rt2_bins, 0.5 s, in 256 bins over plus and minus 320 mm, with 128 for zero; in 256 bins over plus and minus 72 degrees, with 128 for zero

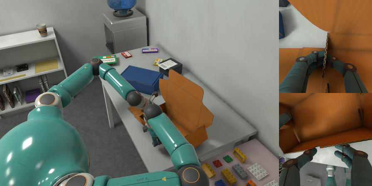R 480 -25 57, 18 29 -94, -10 -95 -31, 45, tips 0 -31 145, 12 32 147, -12 31 147. L 617 128 26, 67 8 -74, 11 -99 -1, 0, tips 0 7 145, 12 -7 146, -12 -8 147. Base. Camera 119 -612 855, 36 70 -62, 87 -49 -4

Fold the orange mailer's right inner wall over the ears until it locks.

0 133 128 128 128 128 128 160 128 128 128 128 128 128 128 128 128 128 128 128 127 134 127 255 128 128 128 128 128 128 128 128 128 128 128 128
